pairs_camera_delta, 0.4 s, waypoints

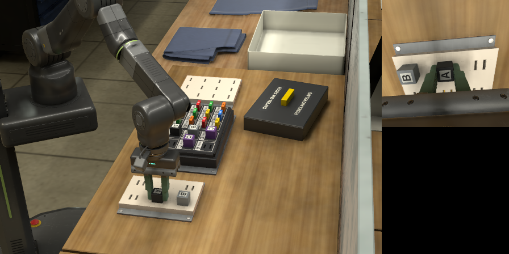R -81 167 1574, 4 87 49, -97 -8 21, 27. Base. Camera 963, -4 -87 -50

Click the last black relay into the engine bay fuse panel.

position x=+6 y=-41 z=-9 rotation rx=-0.1 ry=+0.0 rz=+0.0 grip=-27
